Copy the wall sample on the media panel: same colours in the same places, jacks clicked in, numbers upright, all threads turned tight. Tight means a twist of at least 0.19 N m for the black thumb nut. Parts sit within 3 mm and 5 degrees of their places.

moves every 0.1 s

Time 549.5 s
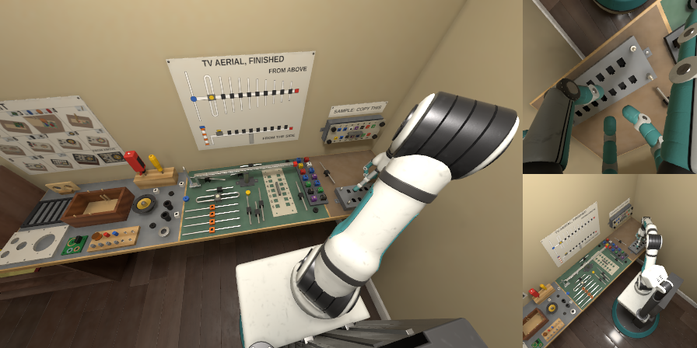C550 R623652365500600500485500599036t500474647i612464630m515521647r485521646l388464630e565539297

R500516499e499519499
R499510499e498516498
hold
hold
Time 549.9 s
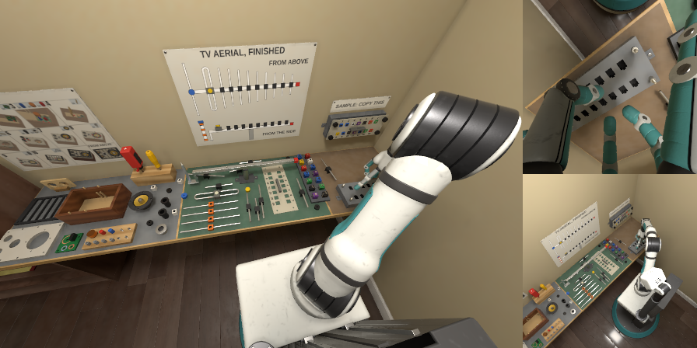C550 R623650365500600500485500599036t500474647i612464630m515521647r485521646l388464630e564540297

hold
R500501499
hold
R499500499500501500500
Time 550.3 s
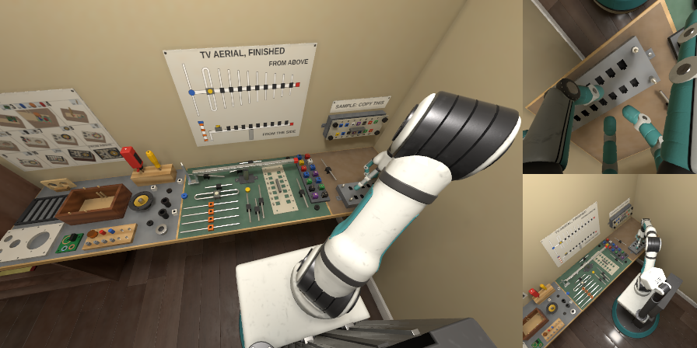C550 R623651365500600500485500599036t500474647i612464630m515521647r485521646l388464630e564540297

R494498500500506500500
R486498500500514500500
R473505500500527500500
R462513500500538500500
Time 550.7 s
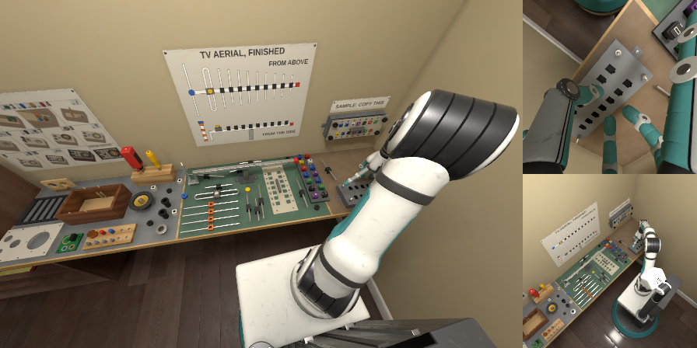C550 R615652365500600500515500599036t500474647i612464630m515521647r485521647l388464630e561539296

R457517501500543500500
R457519501500544500500
R458522501501544500500
R458524501501544500500
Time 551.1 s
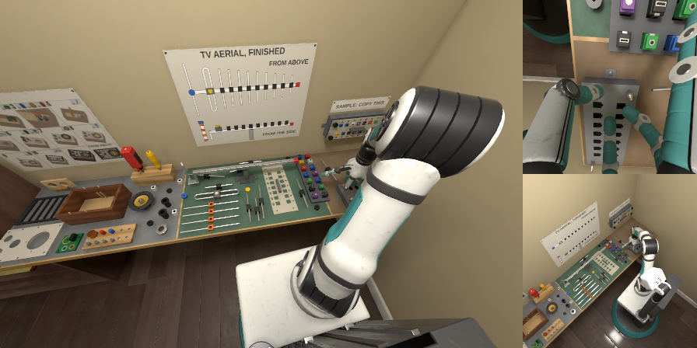C550 R596661366501600500572499569036t500474647i612464630m515521647r485521646l388464630e556537296

R459526500500543501500
R461526500500540501500
R468521500501533500500
R478513500501523500500
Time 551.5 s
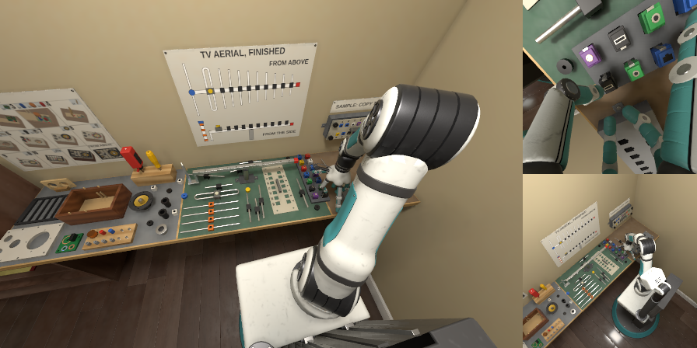C550 R581671367501600500597499522036t500474647i612464630m515521647r485521646l388464630e553538299

R488507499500513501500
R496503499500505501500
hold
hold
hold
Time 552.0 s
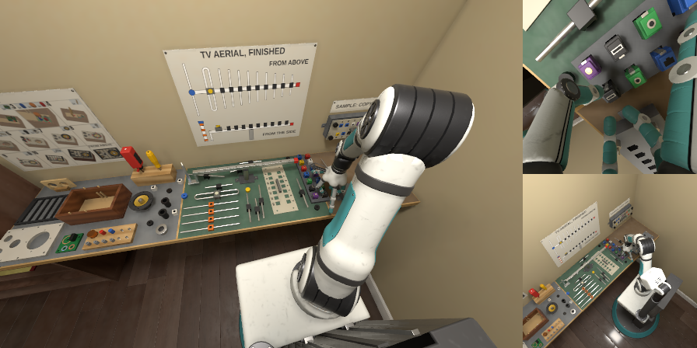C550 R579673367500600500599500515036t500474647i612464630m515521647r485521646l388464630e552538300

R500500500
R500507501
R499514502
R499517502
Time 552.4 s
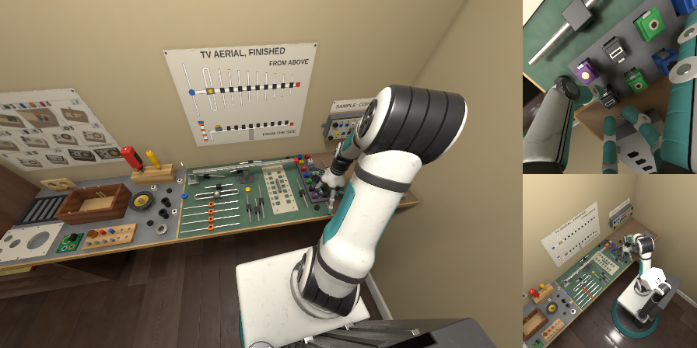C550 R579676367500600500599500515036t500474647i612464630m515521647r485521646l388464630e553539302

R500515500t500502500m499499500r501499500
R500509499t500505500m497496500r503496500
Rt500508500m495493500r505493500
Rt500505500m497496500r503496500
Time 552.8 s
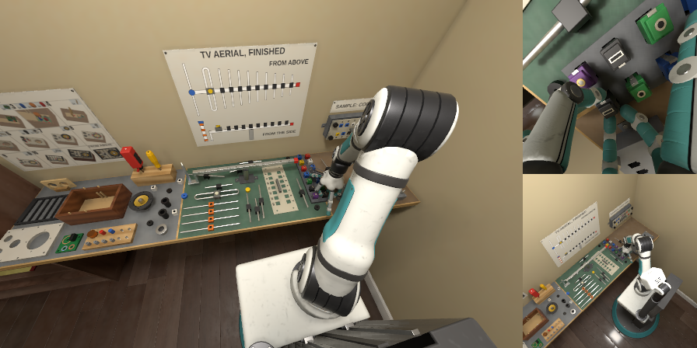C550 R579681368500600500599500515028t500478647i612464630m513518647r487518647l388464630e554541305

Rt500505500m497495500r503496500
Rt500508495i501500499m495493496r504494496l499500499
Rt500524485i498500501m487482487r513482487l502500501
Rt500534473i495501504m481473476r519474477l505501504
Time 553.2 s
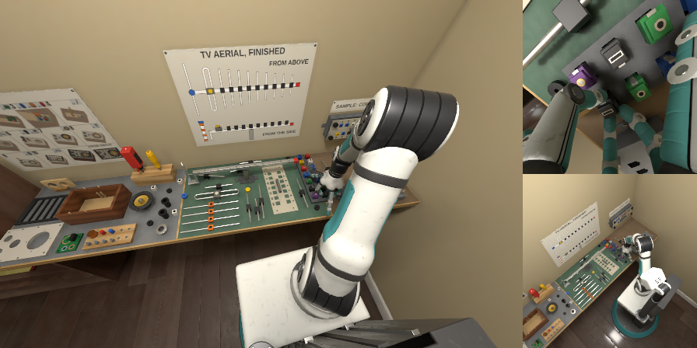C550 R579680368500600500599500515022t500481646i609465633m511516647r489515646l391465633e554541305

R500498499i494502505l506502505
R500491499t500535472i495502504m482472476r518473477l505502504
R501481499t500536470i497501503m481470474r519472475l503501503
R503470499t500537469i498501501m480470473r520471474l502501501
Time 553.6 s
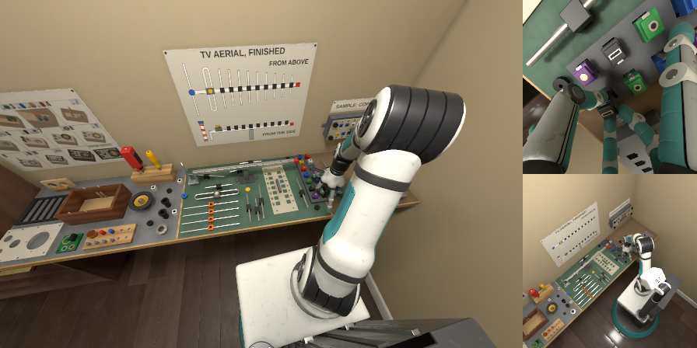C550 R579675368500600500599500515020t500482645i601467639m510516646r489515646l399467639e553540303

R508463500500503500500i499500500m481469472l501500500
R524470504500516500500i498501501r520471473l502501501
R541483507500530500500i495502503l505502503
R550494509500536500500i494502504l506502504
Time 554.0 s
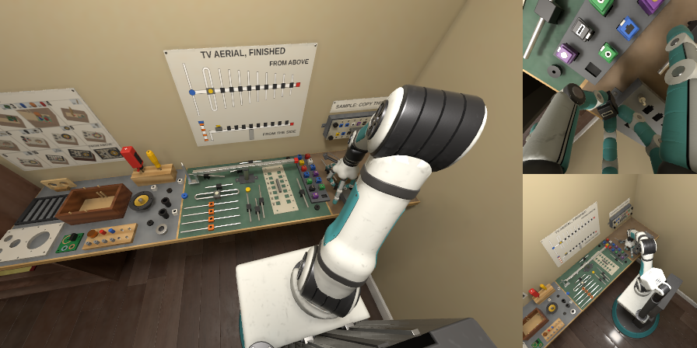C550 R589665370500600500600500492020t500482645i598468640m510516646r489515646l402468640e554538299

R552498510500536500500
R552499509500536500500
R552499509500535499500
R551500509500535499500
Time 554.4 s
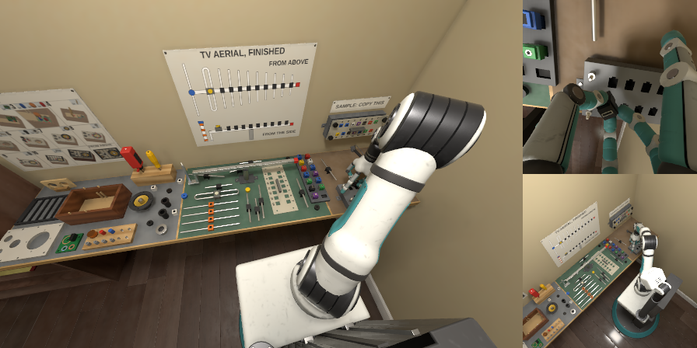C550 R611664374500600500581500441020t500482645i594470644m510516646r489515646l406470644e564543305

R551500509500536499500
R551499509500536499500
R550499509500535499500
R544503507500531500500
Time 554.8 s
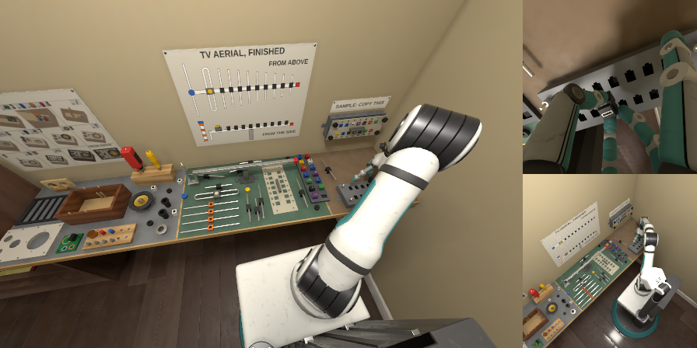C550 R636665378500600499534500406020t500482645i594470644m510516646r489515646l406470644e576552311

R536508506501525500500
R520512503501514499500
R506513500
R499508499500500499500
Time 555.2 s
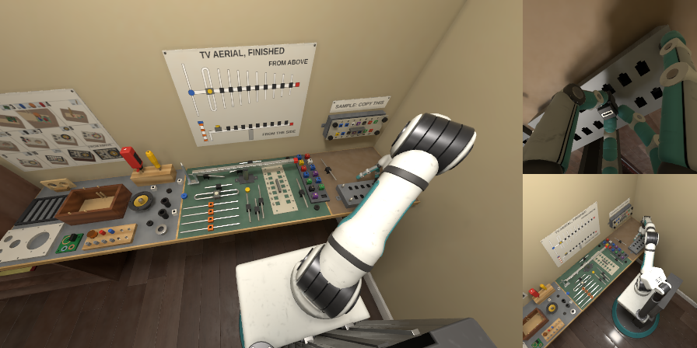C550 R643670380499600500516500401020t500482645i594470644m510516646r489515646l406470644e582558314

hold
hold
hold
R501503500499493501500m482468472
R502507502499486502500
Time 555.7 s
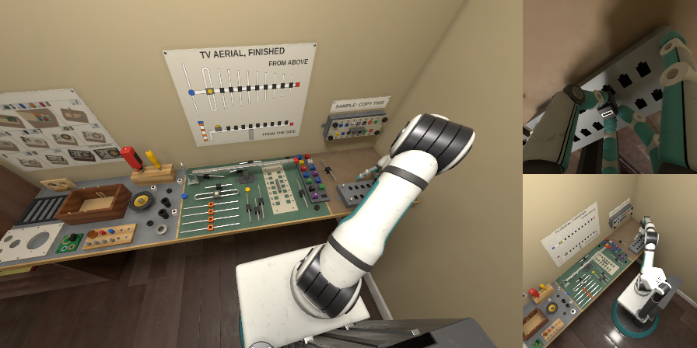C550 R644671380499600499520499402020t500482645i594470644m510515646r489515646l406470644e583560315

R501508501499489501500
R500507500
R499509499t500530474m483489487r519463468
R499513498t500526478m488503498r516456463
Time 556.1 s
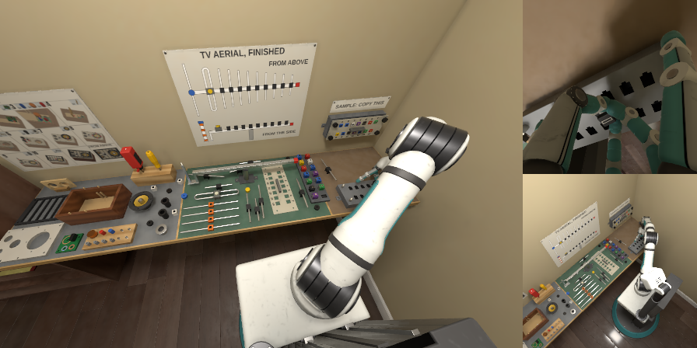C550 R644674381499600498530499405012t500490641i594470644m507495635r494523647l406470644e585562317

R499520498t500525479m487505499
R499526497t500526477m485495491r516464473
R498524497
Rt500522481r509483486
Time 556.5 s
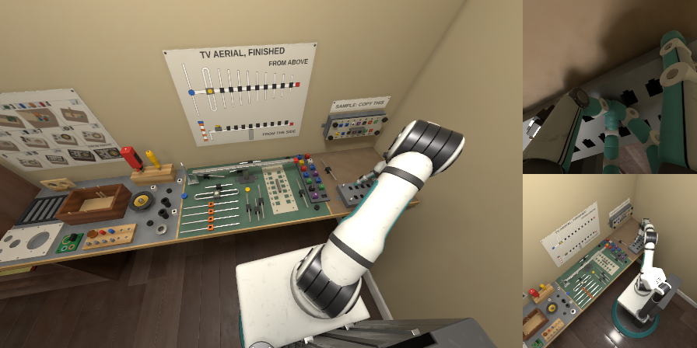C550 R644680381498600498530498405000t500494639i594470644m507497636r500505638l404469642e586565318

Rt500521483m486494491r507485489l502500501
Rt500517486m487496494r505488492
Rt500517487m487496494r505488492
Rt500514490m488498497r503490495
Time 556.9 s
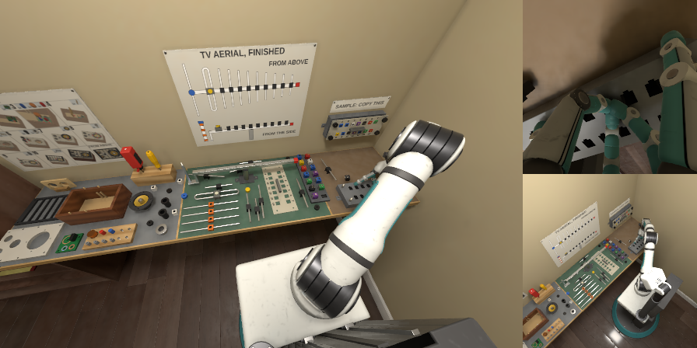C550 R644680381498600498530499405000t500494640i594470644m508497637r500505639l404470643e586565318

Rt500510494m490501500r501493498l502500501
Rt500505498m493505503r498496501
Rt500502499m495507504r497499502
Rt500499500m496509504r495501503
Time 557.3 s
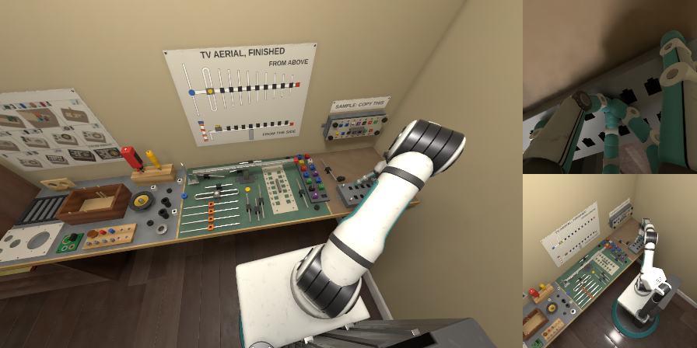C550 R645680381499600498530499405000t500493643i594470644m509498639r500505640l405469643e586564318

Rt500498501m497510505r495503504
Rt500496501i501500499m497511505r494504504l501500500
R498502500t500495503i503499498m498511506r494504505l499500499
R498498500i505498497r493505505l497499498
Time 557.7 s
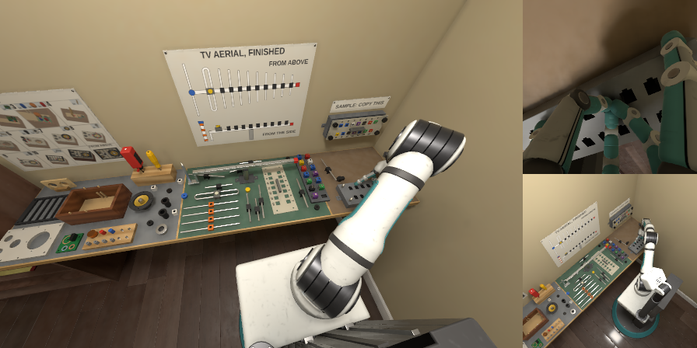C550 R645679381499600498530499405000t500492643i594470643m509501641r498507641l406469643e586564318

R498493499t500494503i505498496m500509505l495498497
R499488499t500491503i509497494m504511504r494507503l491497494
R498483499t500487502i513496490m506512502r493510502l488496491
R495481498t500488501i512496491m506512501r493510501l488496491
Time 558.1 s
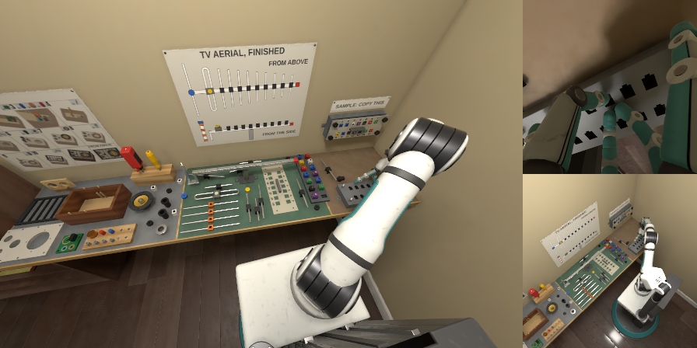C550 R644676380499600498530499405014t500485646i601467639m510511646r491512646l399467639e584562316

R487482497500496500500i509497492l490497492
R474482499500487500500l494498495
R462485502501477500500
R452493505501469500500i504499496
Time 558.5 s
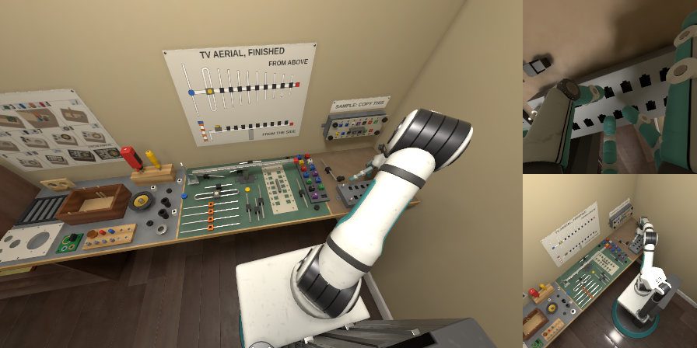C550 R634668381499600498547499412035t500475646i609464632m515521646r485520646l388463630e577555314

R446499507501464501500i504499496
R444502508501462501500
R445501508501462500500i504499496
R445501507501463500500
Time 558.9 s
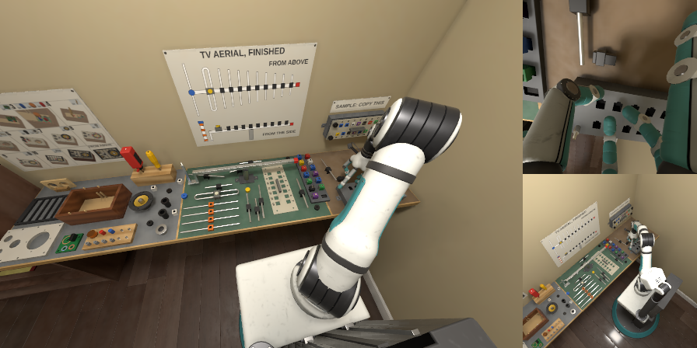C550 R610669384500600499587500450035t500474646i610464632m515521646r485521646l387463629e567549313

R445501507501463501500
R445502507500462501500
R449503507500467500500
R455505506501477500500
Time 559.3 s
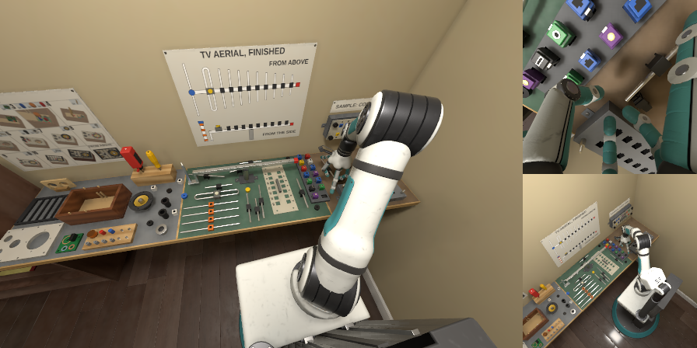C550 R590670388500600499600500497035t500474646i611464631m515521646r485521646l387463629e557546313

R464506504501487501500
R476506502500494501500
R486504501
R494502500
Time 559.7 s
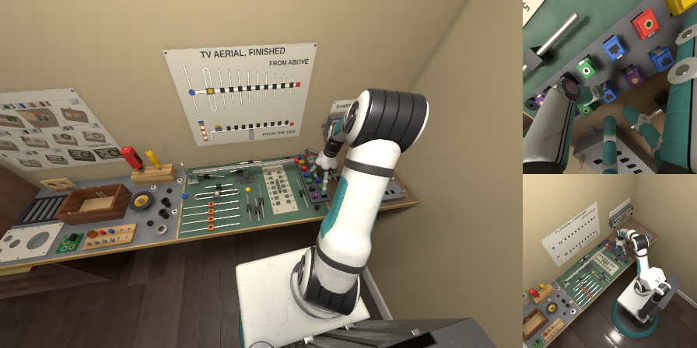C550 R575673390500600500599500515035t500474646i611464631m515521646r485521646l387463629e553546314

hold
hold
R501499499
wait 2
R501499499
hold
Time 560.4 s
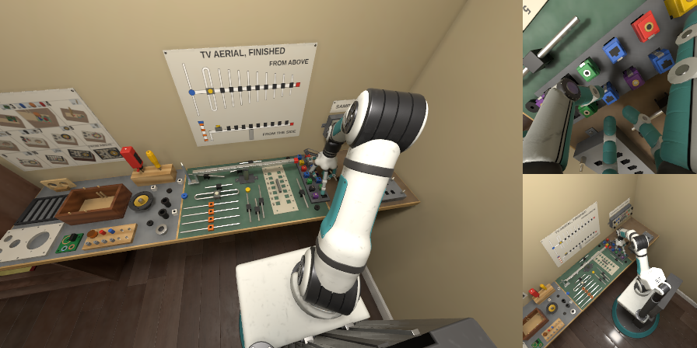C550 R575673390500600500599500515035t500474646i611464631m515521646r485521646l387463629e553546314

hold
hold
R501507499
R502515499500499500500
R502518499
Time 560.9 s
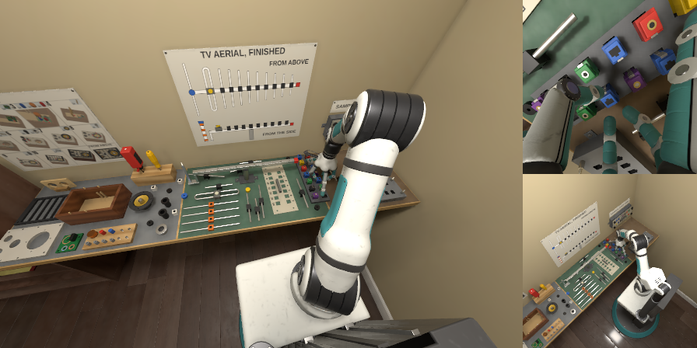C550 R576675390500600500599500515035t500474646i611464631m515521646r485521646l387463629e554547316

R501515499t500501500i502499498m500499500r501499500
R500509499t500505500m498496500r503496500
R500502499t500508500m495493500r505494500
Rt500504500m494492500r503496500
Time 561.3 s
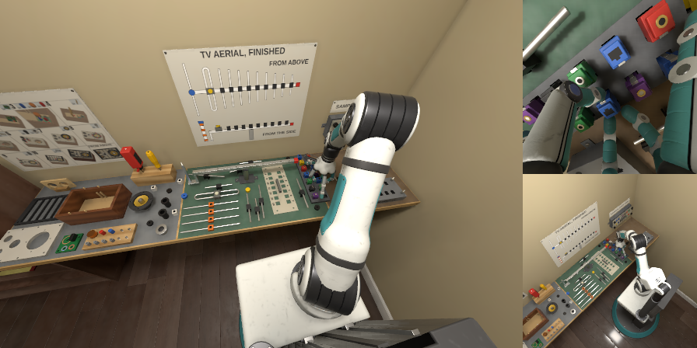C550 R576681390500600500599500516028t500479646i611464631m513518647r487518647l387463629e554549318

Rt500502500m497496500r501498500
Rt500509495i501500499m496494496r504494496
Rt500525484i498500501m489483487r512483487l503501502
Rt500536471i495501504m482474476r519474477l506502505
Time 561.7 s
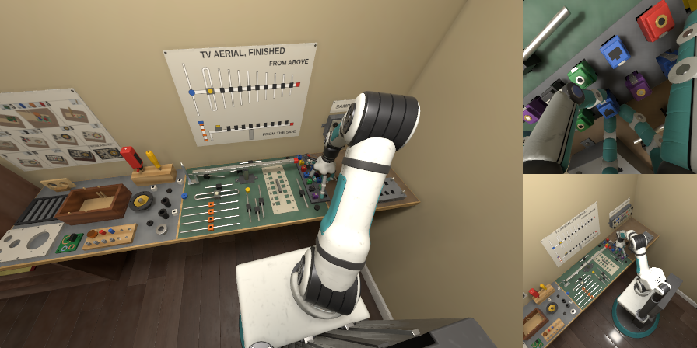C550 R576681390500600500599500516023t500480646i610464632m511516646r489516646l388464630e554549318

R500498499t500538468i494502505m481471473r519472475l506502505
R500491499i495502504l506502505
R500483499i497501503m488471478r512471478l506502505
R502471498i498501501m489471478l506502505
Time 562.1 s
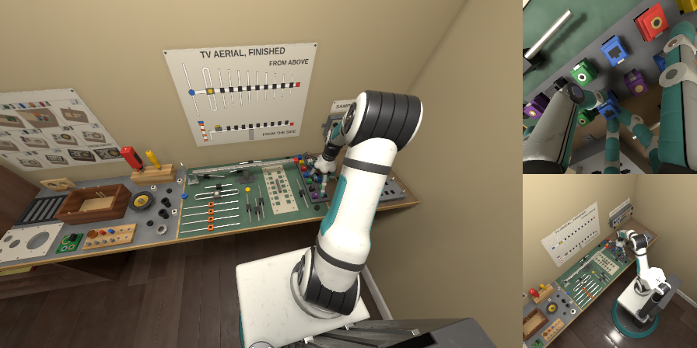C550 R576677390500600500599500516018t500482645i601467639m506516644r494516644l395466636e554547316

R507464497500502500500i499500500r511470478l506502504
R521470493500513500500i498501501m490470478l506502504
R536482488500524500500i495502503r510470478l505502503
R545491485500530500500t500537468i494502504m490470478r509469478l505502503
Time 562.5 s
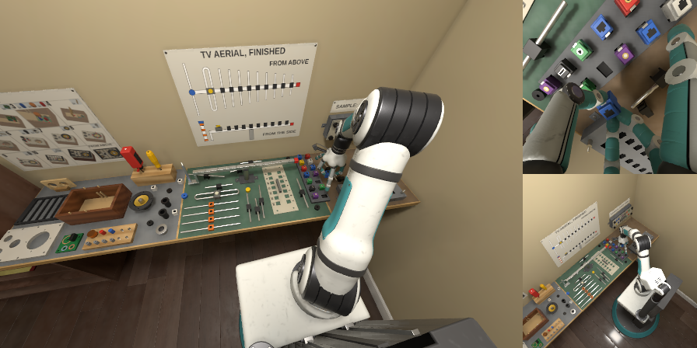C550 R582666388500600500600500503018t500482645i599468640m506515644r494516644l402468641e555543310

R548497483500532500500
R549500483500532500500i496501502m491470478r508469478l504501502
R549500483500531499500i499500500m492470479l504501502
R548499483500531499500
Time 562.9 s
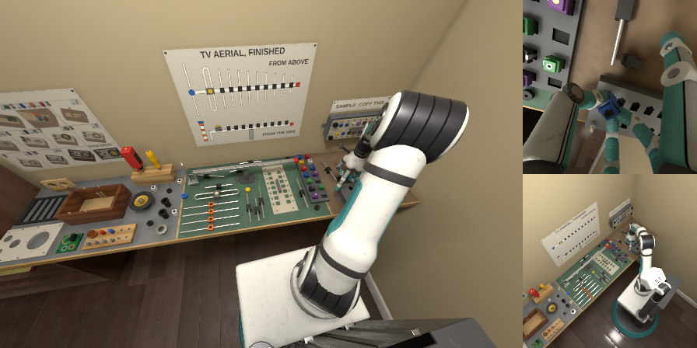C550 R606665380500600500587500451018t500481645i593470644m506515644r494515644l407470643e563544308

R548499483500531500500i498501501m493469479r507469479l503501501
R548499483500531500500
R548499483500531499500i497501501m494469479r506469479l502501501
R548499483499531499500
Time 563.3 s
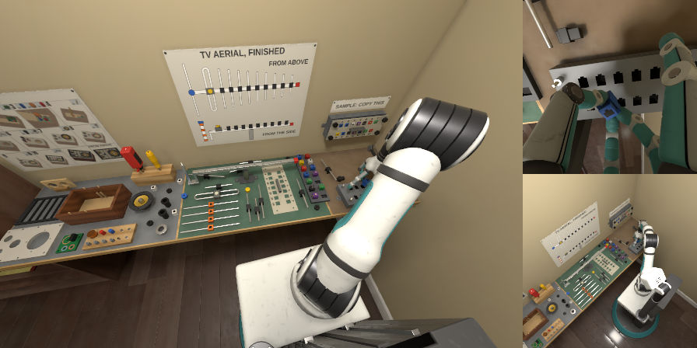C550 R627665373500600501555501417018t500481645i591471645m507515644r494515644l410471645e572547307

R547499484499530499500
R541504486500526499500i499500500m496469480r504469480
R531508489500521500500
R517511494500512500500
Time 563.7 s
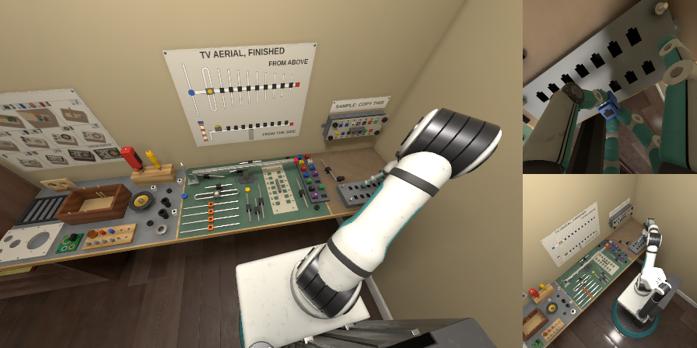C550 R644667367499600500519500402018t500481645i589471645m507515644r494515644l411471645e581553307

R505513497t500538467m497469480r502468480
R499508499
R499502499m498469481r501468481
hold
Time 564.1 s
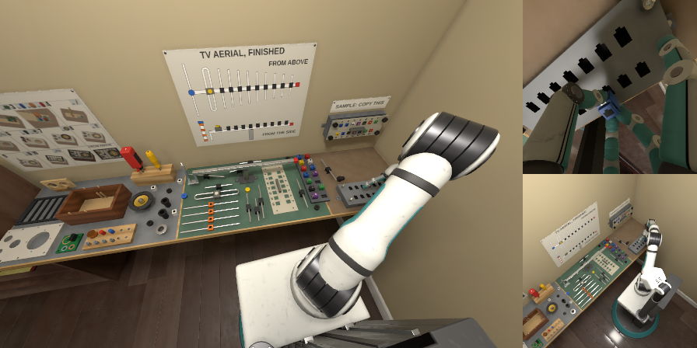C550 R646671367500600500515500401018t500481645i589471645m507515644r493515644l411471645e583554308

Rm499469482
hold
Rm500468481r501468480
R498498499
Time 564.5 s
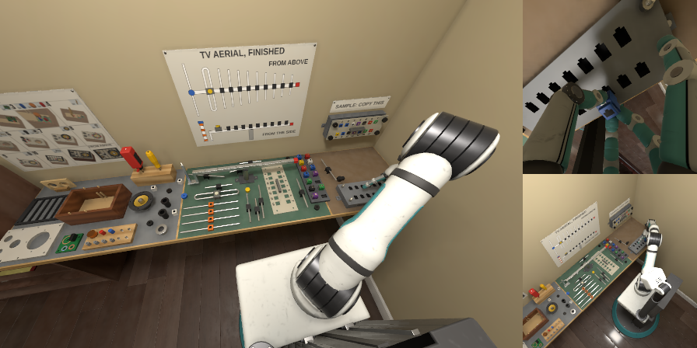C550 R646671367500600500516500401019t500481645i589471645m507515644r493515644l411471645e583554308

Rm500468481r500467480
R498498500
Rt500538466m501468481r499467480
R499499499
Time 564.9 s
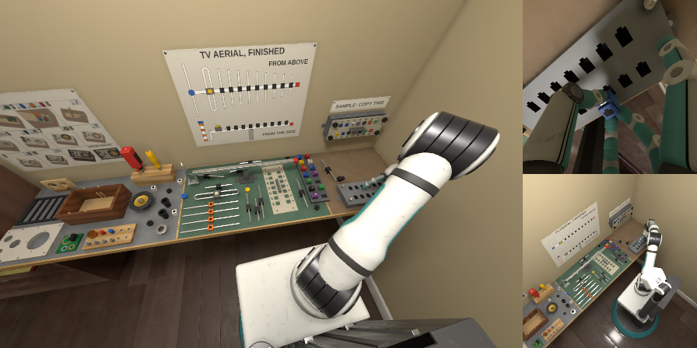C550 R646671367500600500516500401019t500481645i589471645m508514644r492514644l411471645e582554308

hold
R499501499m500469482r500468481
R499505499501501500500
R500508499502501501500
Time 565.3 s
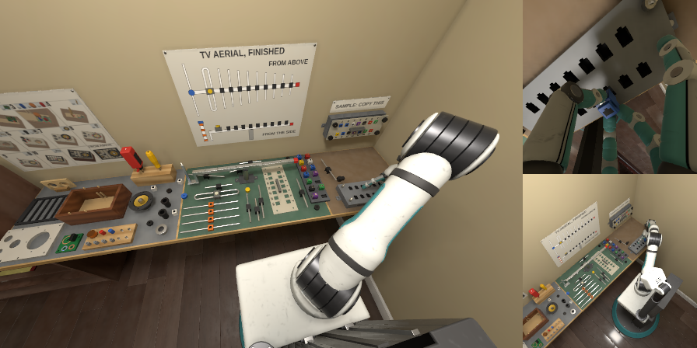C550 R646672367500600500515500401020t500480646i589471645m510513645r490513645l411471645e583554308

R500508499
R499509499500500500500
R499511499
R499513499
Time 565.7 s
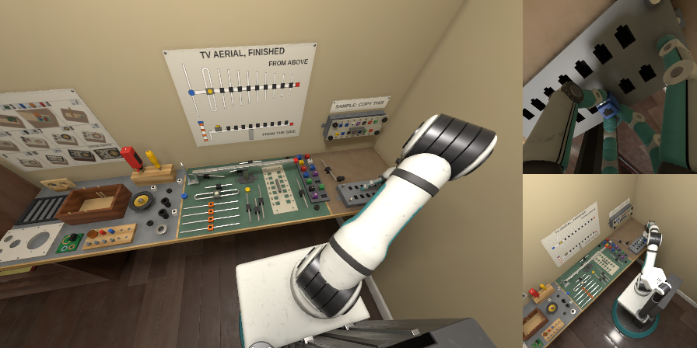C550 R646676367499600501515501401020t500480645i589471645m510514645r490514645l411471645e584556309

R499517500
R499516500
hold
R499511500t500538469m482474475r519473475
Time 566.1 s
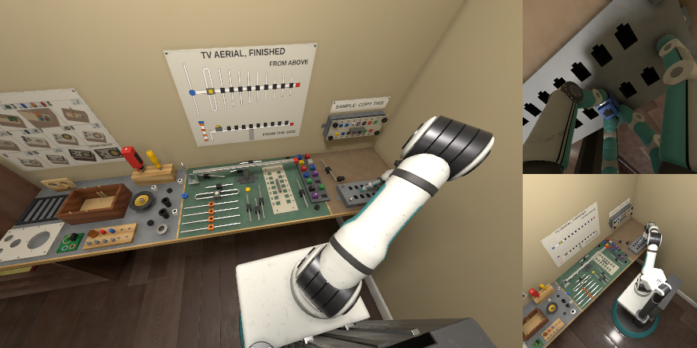C550 R646679367500600502515502401019t500480645i589471645m509514644r490514645l411471645e586557311

hold
hold
R499513499
R499516499
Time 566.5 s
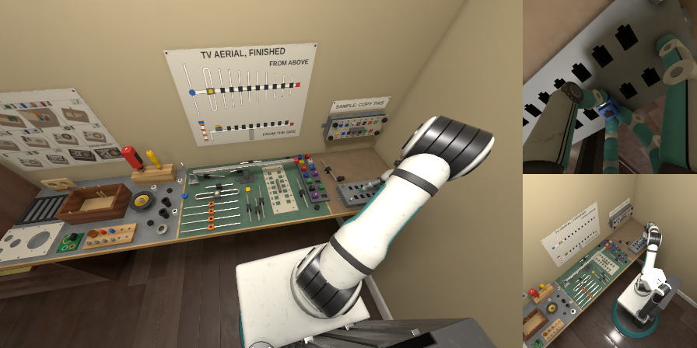C550 R646679368500600502515502401019t500481644i589471645m507515644r492515644l411471645e586557311

hold
R499516499
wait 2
R499508499
R499502499t500529480m487478484r513478484
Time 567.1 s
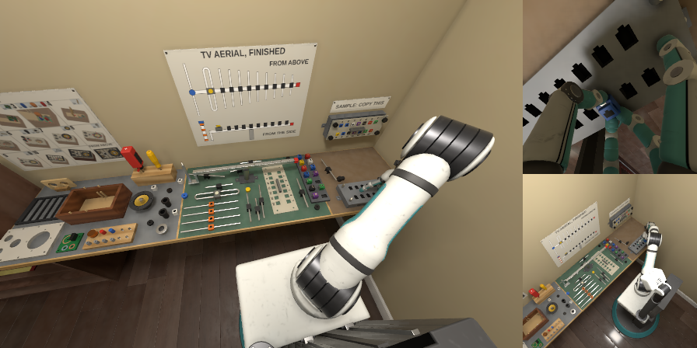C550 R646679367499600502515502401019t500481644i589471645m507515644r492515644l411471645e586557310

R499500499t500511494m495492495r505492495
R499500499t500500499m500499500r500499500
R499499499t500499500m501500500r499500500
Rm501500499
Rt500500499m501500499r500500499
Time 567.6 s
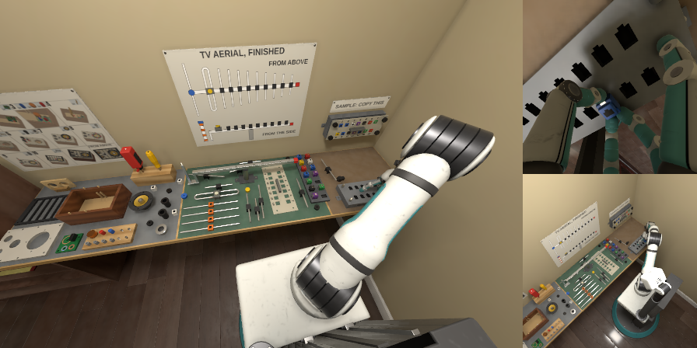C550 R646678367499600501515501401023t500478645i589471645m508517644r491517645l411471645e585557310

R499497500t500499499i502500499m501501499r499501499l498499499
R499490499m501501500
R498481500500499500500r498501500
R489474504500493500500t500501500m501500500r499500500
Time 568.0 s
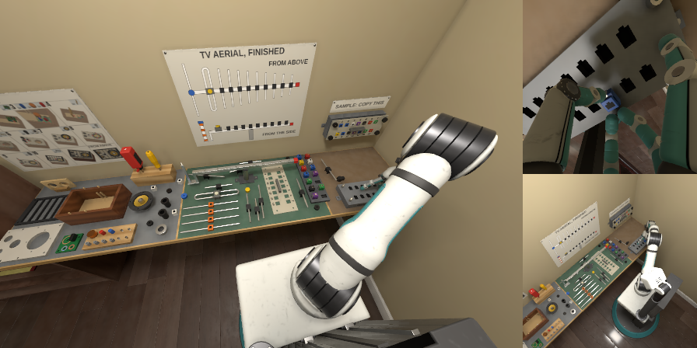C550 R645673367499600501517501401026t500478644i591471644m509518644r490518644l409471644e583555309

R478473510500486499500t500499501i509497495m503501501r497502501l490497494
R464483515500478499500t500498502i515495491m504502502r496502502l487496492
R454494520500472500500t500497502m504502502r496502502l485495490
R450499522500470500500i513495491m504502502r497502502l488496491
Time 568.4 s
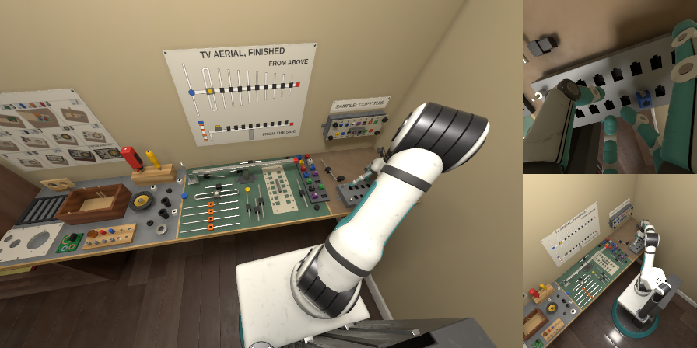C550 R629667375500600501550501413032t500476646i604467636m513520646r487520646l396466636e575550308

R450499523500469500500t500498501i509497493l490497492
R450500523500469500500i506498495
R450501522501470500500i503499497
R450503522501470500500i504499496r499500500
